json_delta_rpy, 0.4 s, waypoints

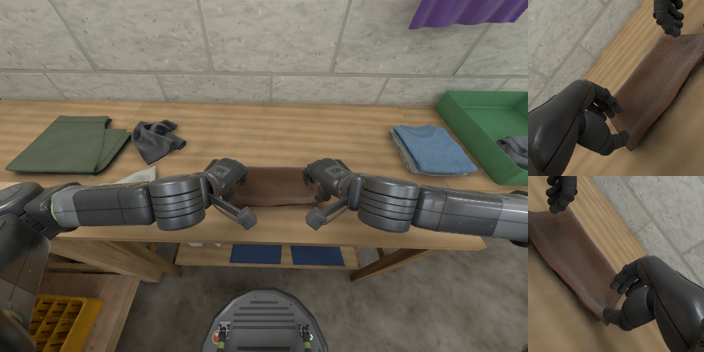R 411 -128 848, 21 0 -98, 91 37 20, 30, tips 15 24 124, 21 69 125, 4 69 125, -12 70 122, -28 72 109. L 411 72 847, 20 0 -98, -90 38 -19, 30, tips 15 -24 124, 21 -70 125, 4 -70 125, -12 -69 121, -27 -72 109. Base. Head 0 46. Camera 141 0 1273, 59 0 -81, 0 -100 0

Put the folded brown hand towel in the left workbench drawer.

{"right": {"position": {"x": 37.9, "y": -10.1, "z": 38.7}, "rotation": {"roll": 0.0, "pitch": 11.4, "yaw": -0.2}, "grip": 0.32, "thumb": {"thumb_x": -0.1, "thumb_y": 0.7, "thumb_z": -0.2}, "index": {"index_x": 0.0, "index_y": 0.4, "index_z": -0.1}, "ring": {"ring_x": 0.0, "ring_y": 0.1, "ring_z": 0.0}, "little": {"little_x": -0.4, "little_y": -0.3, "little_z": -0.5}}, "left": {"position": {"x": 38.8, "y": 8.3, "z": 38.8}, "rotation": {"roll": 0.0, "pitch": 10.9, "yaw": -0.1}, "thumb": {"thumb_x": 0.0, "thumb_y": -0.2, "thumb_z": 0.0}, "middle": {"middle_x": -0.1, "middle_y": -0.3, "middle_z": -0.1}, "ring": {"ring_x": 0.0, "ring_y": -0.1, "ring_z": 0.0}, "little": {"little_x": 0.1, "little_y": -0.1, "little_z": 0.0}}, "base": {"forward": 0.0, "left": -0.1, "turn_left": 0.0}, "head": {"pan": -0.2, "tilt": 0.0}}
